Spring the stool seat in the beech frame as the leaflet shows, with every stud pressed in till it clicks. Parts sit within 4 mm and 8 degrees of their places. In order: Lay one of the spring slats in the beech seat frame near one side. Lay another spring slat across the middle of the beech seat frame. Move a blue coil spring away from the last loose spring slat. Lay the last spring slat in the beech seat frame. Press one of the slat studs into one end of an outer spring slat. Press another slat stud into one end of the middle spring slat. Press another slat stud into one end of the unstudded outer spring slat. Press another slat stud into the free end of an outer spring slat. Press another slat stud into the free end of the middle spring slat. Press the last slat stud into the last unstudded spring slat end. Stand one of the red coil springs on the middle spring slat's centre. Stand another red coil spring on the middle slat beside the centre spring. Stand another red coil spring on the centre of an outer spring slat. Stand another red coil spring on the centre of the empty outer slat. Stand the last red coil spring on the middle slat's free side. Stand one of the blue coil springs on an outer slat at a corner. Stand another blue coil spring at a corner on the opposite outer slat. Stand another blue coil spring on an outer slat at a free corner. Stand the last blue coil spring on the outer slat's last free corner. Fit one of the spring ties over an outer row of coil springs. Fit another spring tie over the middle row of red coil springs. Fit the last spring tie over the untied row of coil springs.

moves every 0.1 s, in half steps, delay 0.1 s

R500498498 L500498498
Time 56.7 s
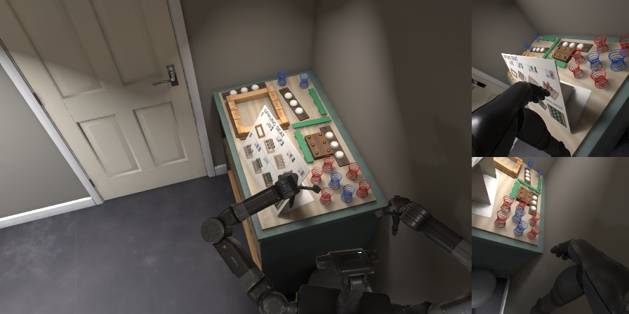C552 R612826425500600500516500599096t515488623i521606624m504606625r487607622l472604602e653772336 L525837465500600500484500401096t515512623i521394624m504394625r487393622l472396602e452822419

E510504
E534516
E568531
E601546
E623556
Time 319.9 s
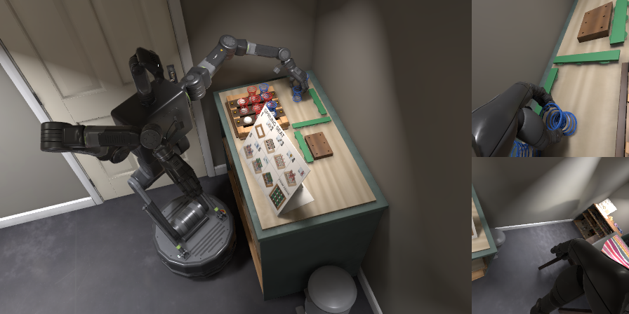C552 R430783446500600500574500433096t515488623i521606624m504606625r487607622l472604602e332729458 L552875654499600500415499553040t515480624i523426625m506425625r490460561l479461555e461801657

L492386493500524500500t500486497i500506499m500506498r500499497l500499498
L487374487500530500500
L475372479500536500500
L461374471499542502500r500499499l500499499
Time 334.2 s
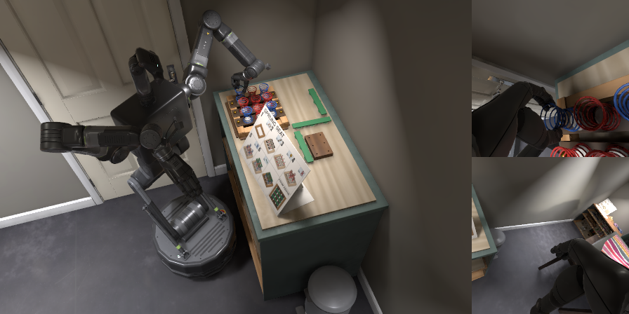C552 R430783446500600500574500433096t515488623i521606624m504606625r487607622l472604602e333729458 L474861645479597486558501418040t515480624i524426625m507425625r489457556l478458551e445765657

hold
L503500497499500497500
L504504495
L503510497
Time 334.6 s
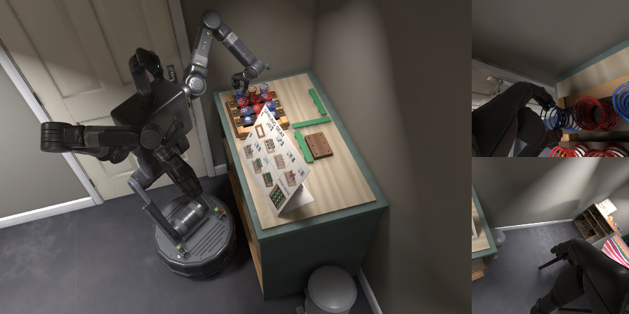C552 R430783446500600500574500433096t515488623i521606624m504606625r487607622l472604602e333729458 L475861645480597485558500418040t515480624i524426625m507425625r489457556l478458551e445765657

L501514496
L501516498
L501516496
L501514498
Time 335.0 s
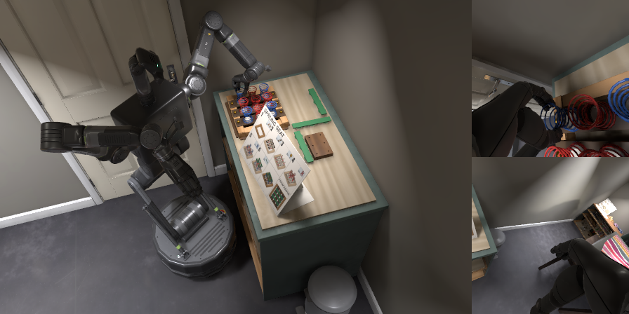C552 R430783446500600500574500433096t515488623i521606624m504606625r487607622l472604602e333729458 L475865645480597485558499418040t515480624i524426625m507425625r489457556l478458551e447766657

L499510497
L499506497
Lt502486497
hold
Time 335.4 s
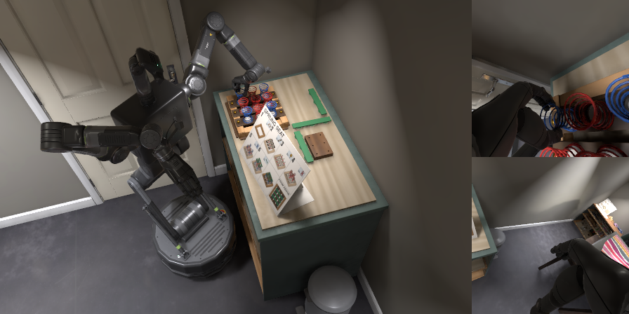C552 R430783446500600500574500433096t515488623i521606624m504606625r487607622l472604602e333729458 L475867645480597485558499418039t515480624i524426625m507425625r489457556l478458551e448767657

hold
Lt501493499i500503500m500504499
Lt499500500i500501500m500500501
Lt500501500i500499500m500499500
Lt500501500i500498500m500498500
Lt500502500i500497500m500498499
Lt500503500i500497500m500497500
Lt500508500i500492500m500492500r500500503l501502502
Lt500508500r500501504l500501503
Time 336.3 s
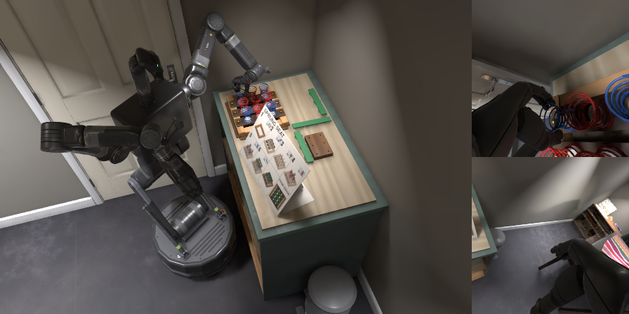C552 R430783446500600500574500433096t515488623i521606624m504606625r487607622l472604602e333729458 L475867645480597485558499418046t515483624i524423625m507422625r489457556l478458551e448768657

Lr501503504l501502505
Lr500501505
Lr500500504l500500502
Lr500500504l500500502
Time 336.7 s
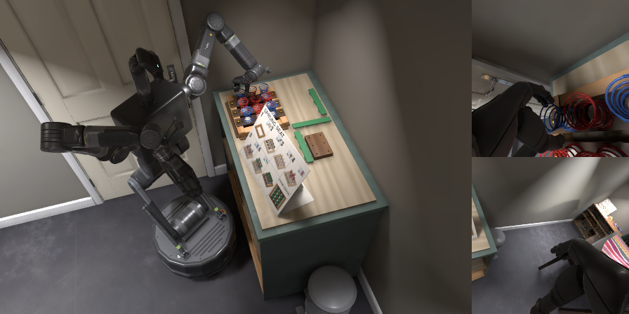C552 R430783446500600500574500433096t515488623i521606624m504606625r487607622l472604602e333729458 L475867645480597485558499418060t515491624i524416625m507415625r490460561l478460556e448768657

L501496498r500500502
L501492498r500500502
L499482496l501500501
L497466495l501500501
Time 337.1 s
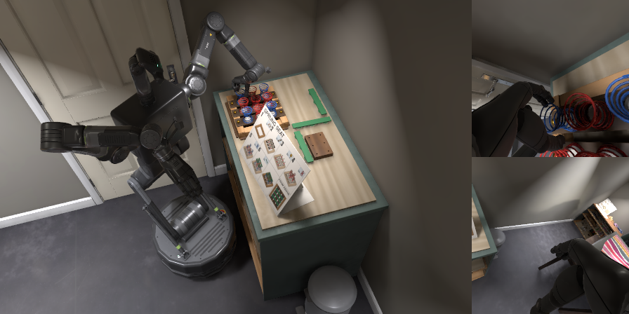C552 R430783446500600500574500433096t515488623i521606624m504606625r487607622l472604602e333729458 L475867645480597485558499418061t515491624i524416625m507415625r490459565l478460558e448767657

L489446494500502500500e461478502
L478428491500504500500l500500501e442468502
L488418486498512499500e444468499
L521412486496524499500
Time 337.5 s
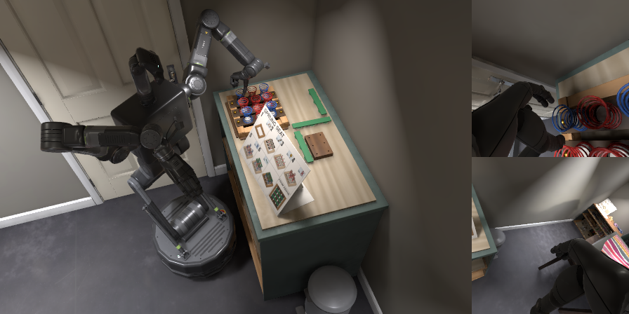C552 R430783446500600500574500433096t515488623i521606624m504606625r487607622l472604602e333729458 L473857645480597486557499418061t515491624i524416625m507415625r490459566l479461559e441763657

L564428489495534496500
L603460494495542496500
L624494494495544496500
L629512491496546494500
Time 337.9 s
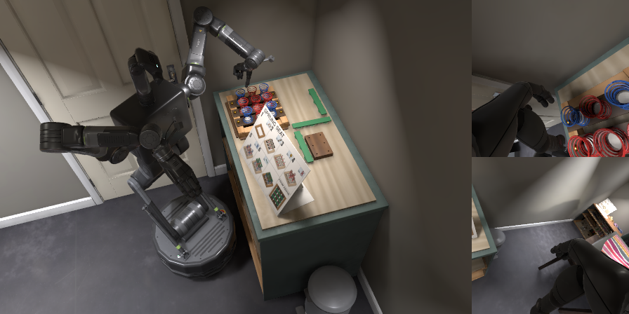C552 R430783445500600500574500433096t515488623i521606624m504606625r487607622l472604602e333729458 L482844643480597487539495408061t515491624i524416625m507415625r490459566l478461559e440761656

L625520484497544491500
L621526472499540489500e576552493
L615528457500530487500
L611534444502520488500
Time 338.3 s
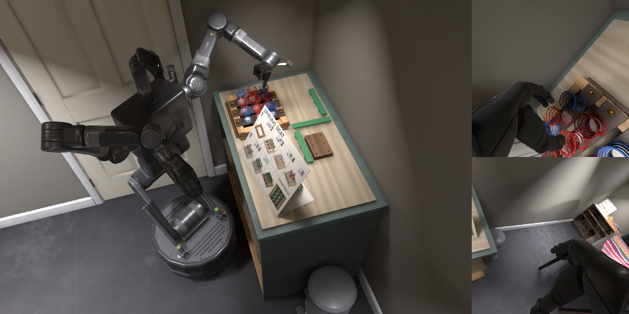C552 R431783446500600500574500433096t515488623i521606624m504606625r487607622l472604602e333729458 L504847642480597490513492401061t515491624i524416625m507415625r490459566l478461559e455768655

L602538432502510488500
L595544422504500487500
L588546417507490485500
L581548413508484488500
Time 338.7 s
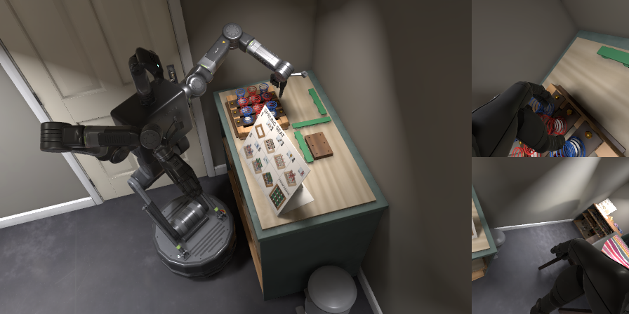C552 R430783446500600500574500433096t515488623i521606624m504606625r487607622l472604602e333729458 L528855629487599493501493400061t515491624i524416625m507415625r490459566l478461559e472783649

L578552414508480488500
L577558418508480490500
L573564431508482490500
L566566446505488491500
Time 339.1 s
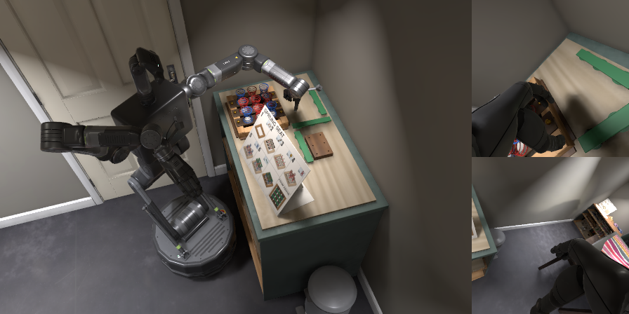C552 R430783445500600500574500433096t515488623i521606624m504606625r487607622l472604602e333729458 L545865613495600497513498401061t515491624i524416625m507415625r490459566l478461559e488806635

L554564465505494491500
L540556481e518530451
L525538495
hold
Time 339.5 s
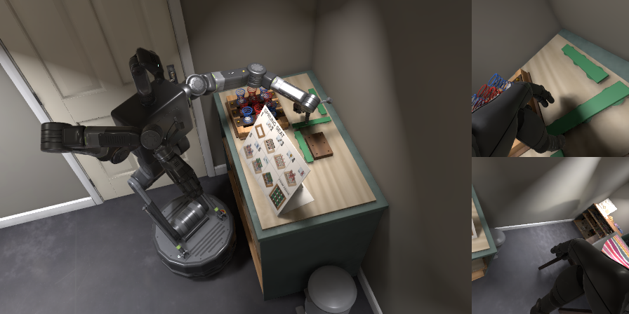C552 R431784445500600500574500433096t515488623i521606624m504606625r487607622l472604602e333729458 L556878605499600500519500402061t515491624i524416625m507415625r490459566l478461559e495818620

L502502501
L498498499
L498498499501500498500
hold
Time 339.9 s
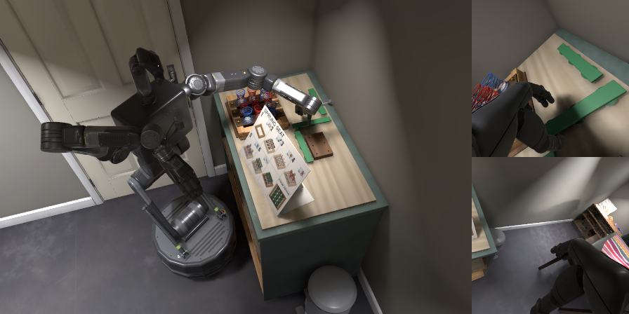C552 R430783445500600500574500433096t515488623i521606624m504606625r487607622l472604602e333729458 L558881605499600500518500402061t515491624i524416625m507415625r490459566l478461559e496818619

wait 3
L498498499
L497498501
hold
hold
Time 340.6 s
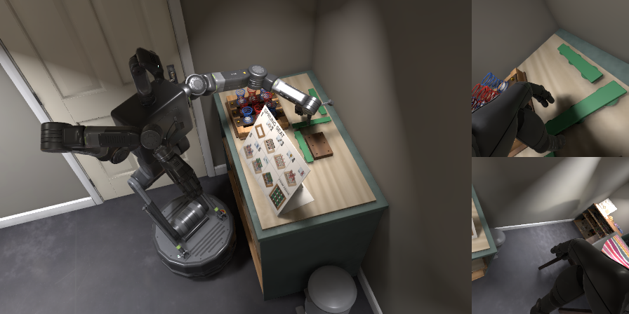C552 R430783445500600500574500433096t515488623i521606624m504606625r487607622l472604602e333729458 L557881606500600500518500402061t515491624i524416625m507415625r490459566l478461559e496818619

hold
hold
Le504484501
Le508472501
Le508468501
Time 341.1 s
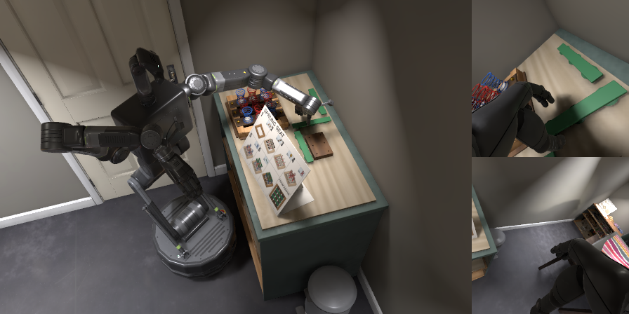C552 R430784445500600500574500433096t515488623i521606624m504606625r487607622l472604602e333729458 L557881606500600500518500402061t515491624i524416625m507415625r490459566l478461559e496817619

Le506472500
Le507474498
Le505476497
Le508476494
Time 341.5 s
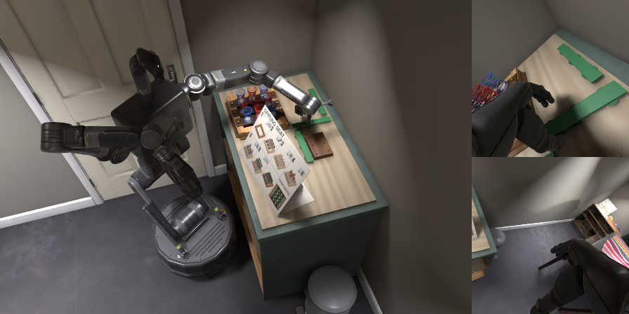C552 R430783445500600500574500433096t515488623i521606624m504606625r487607622l472604602e333729458 L557881606500600500518500402061t515491624i524416625m507415625r490459566l478461559e497811619

Le506474496
Le506478496
Le506476494
Le507476492
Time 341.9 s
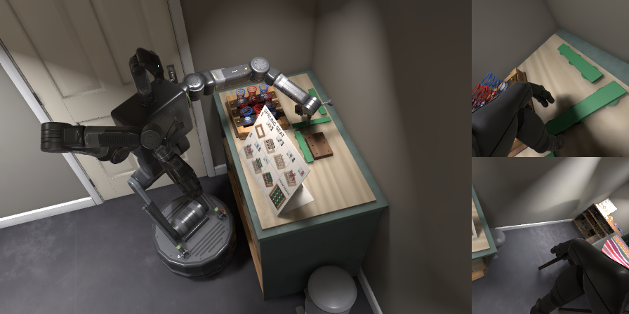C552 R430783445500600500574500433096t515488623i521606624m504606625r487607622l472604602e333729458 L557881606500600500518500402061t515491624i524416625m507415625r490459566l478461559e499807618

L499496497e508476490
Le504482493
hold
hold
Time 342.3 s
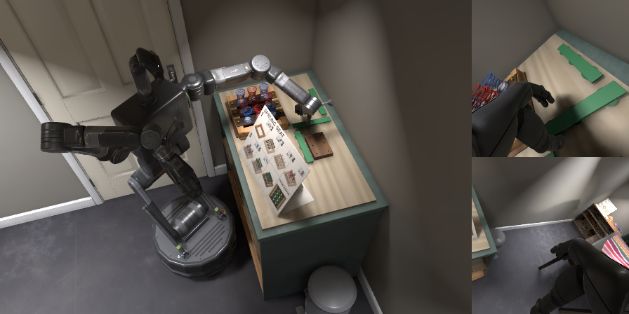C552 R430784445500600500574500433096t515488623i521606624m504606625r487607622l472604602e333729458 L558881605500600500518500402061t515491624i524416625m507415625r490459566l478461559e500802617

hold
Lt500495500i500505500m499505500
hold
Lt500495500i500505500m500505500
Lt500496500i500504500m500505500
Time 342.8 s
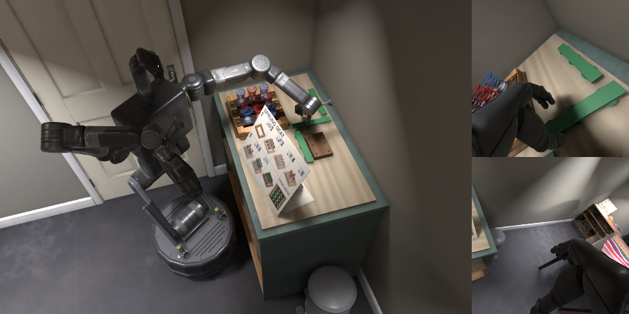C552 R430783445500600500574500433096t515488623i521606624m504606625r487607622l472604602e333729458 L557881605500600500518500402052t515487624i524420625m506420625r490459566l478461559e500802617

Lt500496500
Lm500502500
Lt500499500
Lt500498500i499502500m500501500
L498506499t500499500i500501500m501500500
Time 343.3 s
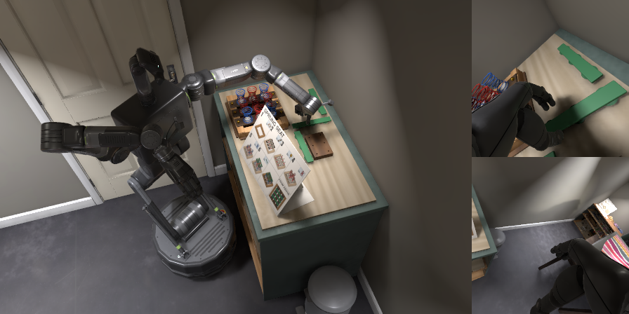C552 R430783445500600500574500433096t515488623i521606624m504606625r487607622l472604602e333729458 L557881605500600500518500402045t515483624i524423625m506424625r490459566l478461559e500802617

L498524499m500499500
L498538499i500499500m500499500
L498540499
L498532499
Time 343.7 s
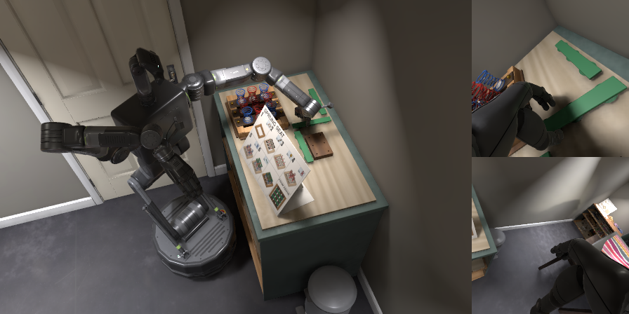C552 R430783445500600500574500433096t515488623i521606624m504606625r487607622l472604602e333729458 L557886605500600500518500402044t515483624i524424625m506423625r490459566l478461559e500804615

L499522497500502500500
L497512497
L498504499
hold
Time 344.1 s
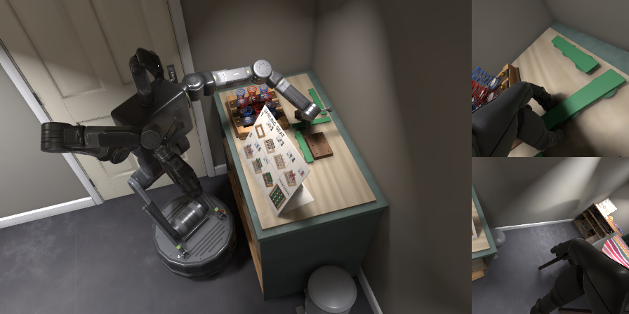C552 R430783445500600500574500433096t515488623i521606624m504606625r487607622l472604602e333729458 L557891605500600500517500402044t515483624i524424625m506423625r490459566l478461559e501806613

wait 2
Lt500495500i500505500m500505500
Lt500489500i500511500m500511500
Lt500488500i500512500m500512500
Lt500499500i500501500m500501500
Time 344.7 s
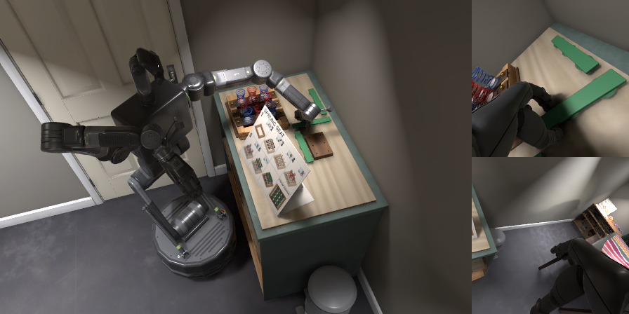C552 R430783445500600500574500433096t515488623i521606624m504606625r487607622l472604602e333729458 L557891605500600500517500402035t515478625i524428626m506428625r490459566l478461559e501806613

Lt501492498i499503499m500502499r500500499l501500499
Lt501484495i499506498m499505497r500500497l501500497
Lt502480494i499510497m499509496
Lt501483495r500500497l501500497
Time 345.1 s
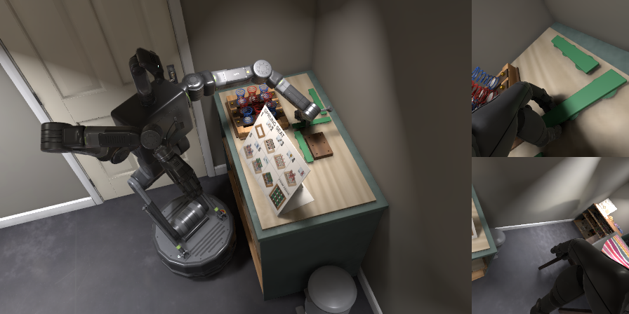C552 R430783445500600500574500433096t515488623i521606624m504606625r487607622l472604602e333729458 L557891605500600500517500402028t515474624i523431626m506431625r490459565l479461558e501806613

Lt502482495i499511497m500510497r500500497l500500498
L499492497l500500498
L499484497r500500497l500500498
L498470499t501481494l500499498
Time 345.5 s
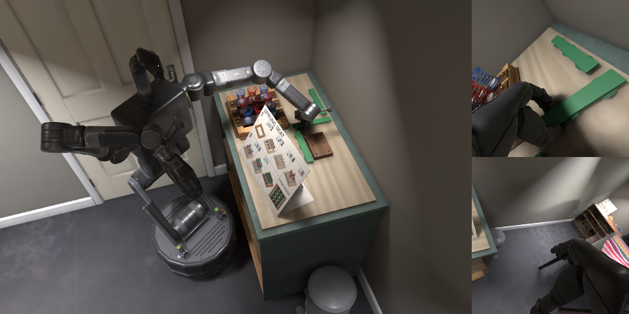C552 R430783445500600500574500433096t515488623i521606624m504606625r487607622l472604602e333729458 L557891605500600500517500402027t515474624i524432625m506432625r490460561l479460555e501806613

L497452501500510500500r500499497l500499498e492476525
L499432502500530500500e484464543
L499426502500548500500r500499498l500499498e475460557
L499430504500556500500e466472565
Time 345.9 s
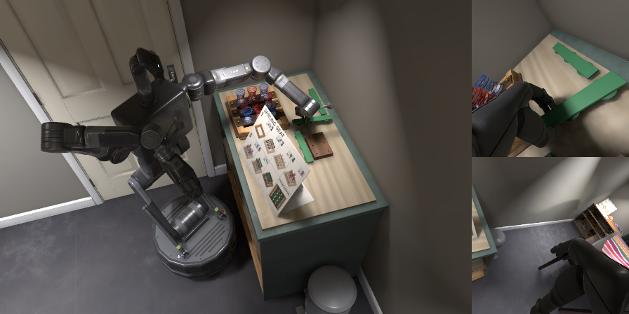C552 R431783445500600500574500433096t515488623i521606624m504606625r487607622l472604602e333729458 L558882606500600500509500400027t515474624i524432625m506432625r490459558l478459553e499802618

L499440504500556500500e465484562
L499446504501554498500t502481495r500499499e464490558
L499450502501552498500
L497450501498554499500
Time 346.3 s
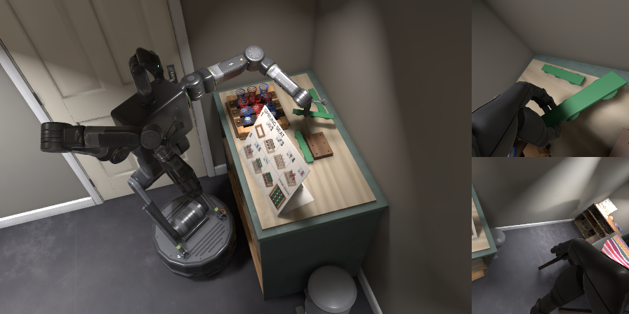C552 R430784445500600500574500433096t515488623i521606624m504606625r487607622l472604602e333729458 L558870607500600500471500404027t515474624i524432625m506432625r490458557l478459551e493798630

L497454501498554499500
L497456501500554500500
L497456501501552498500
L497458501500554500500
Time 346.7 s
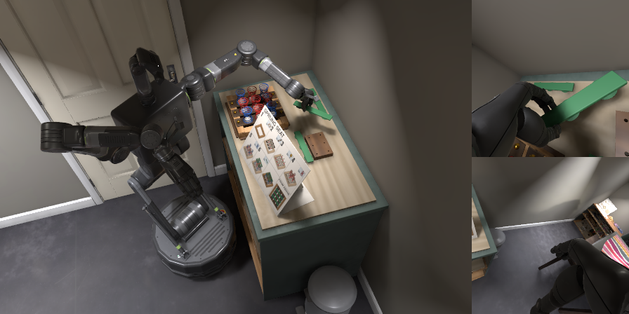C552 R430783445500600500574500433096t515488623i521606624m504606625r487607622l472604602e333729458 L557861607500600500439500421027t515474624i524432625m506432625r490458556l478459551e485797640

L496460501498554499500
L496460501498554499500
L494462500498554499500
L494464500500554500500e459512529
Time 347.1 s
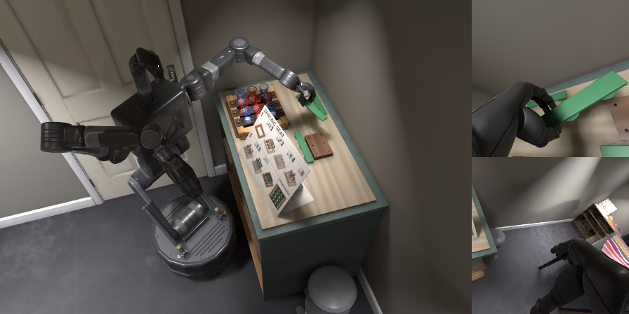C552 R430783445500600500574500433096t515488623i521606624m504606625r487607622l472604602e333729458 L557853608500600499414500449027t515474624i524432625m506432625r490458556l478459551e476798648

L494464500500554500500e462516526
L494466500498554499500
L492466499498554499500
L489468501500552500500
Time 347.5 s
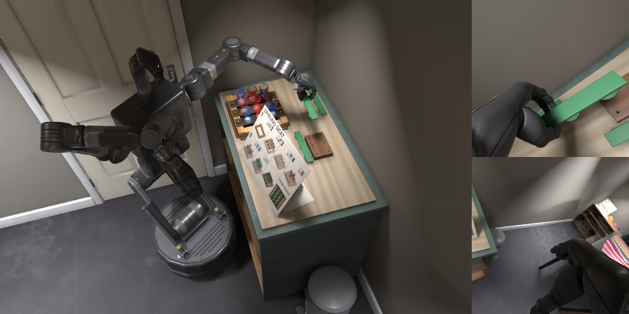C552 R430783445500600500574500433096t515488623i521606624m504606625r487607622l472604602e333729458 L556847608500600499401499484027t515474624i524432625m506432625r490458556l478459551e469801653

L487470500500552500500
L484476499500554500500
L485482499498546499500
L490490499498526499500
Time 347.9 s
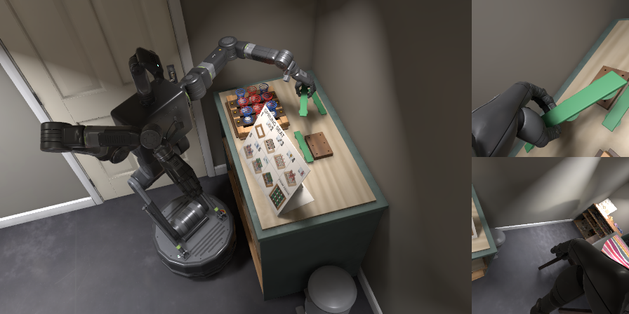C552 R430783446500600500574500433096t515488623i521606624m504606625r487607622l472604602e333729458 L553841608499600499402499520027t515474624i524432625m506432625r490458556l478459551e464802656

hold
hold
hold
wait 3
L501500496
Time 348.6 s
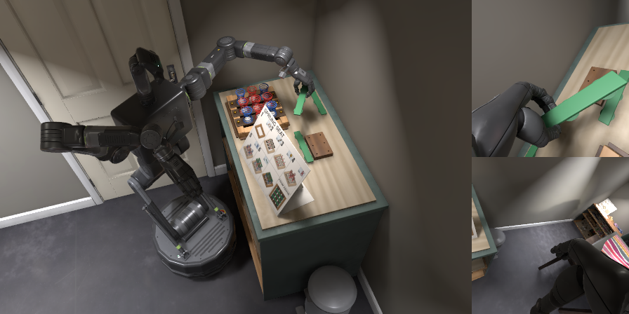C552 R430783446500600500574500433096t515488623i521606624m504606625r487607622l472604602e333729458 L552840609499600498405500531027t515474624i524432625m506432625r490458556l478459551e463802657

hold
hold
hold
L490498497500520500500e495508503
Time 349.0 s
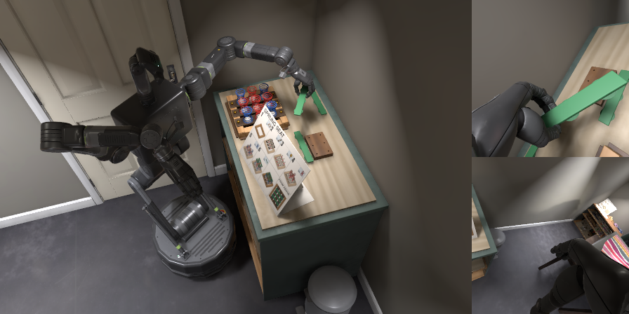C552 R430783446500600500574500433096t515488623i521606624m504606625r487607622l472604602e333729458 L552841608499600498405500531027t515474624i524432625m506432625r490458556l478459551e463802656

L480498498500542500500e488516505
L475502500500552500500
L473506498500554500500
L475512500500554500500
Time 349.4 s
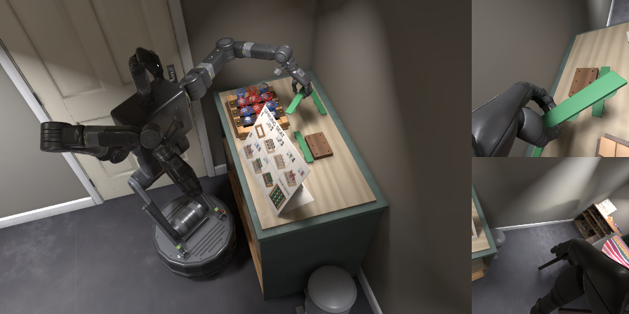C552 R430783446500600500574500433096t515488623i521606624m504606625r487607622l472604602e333729458 L549841609499600498416500555027t515474624i524432625m506432625r490458556l478459551e461804657

L475510498500554500500
L474510502499554502500
L474510502499554502500
L475508505500554500500
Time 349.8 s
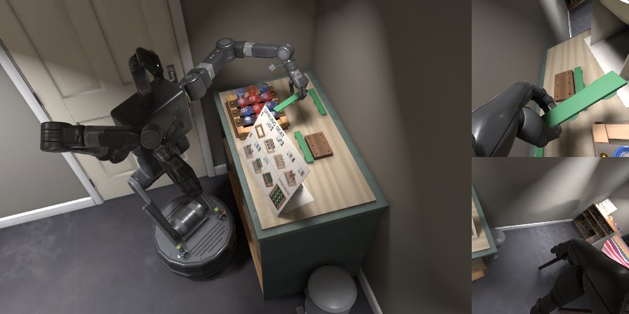C552 R430783446500600500574500433096t515488623i521606624m504606625r487607622l472604602e333729458 L543844609498600499442500581027t515474624i524432625m506432625r490458556l478459551e461805657

L475508505500554500500
L473510504500554500500e518502491
L473510506499554502500e518506489
L474508508499554502500
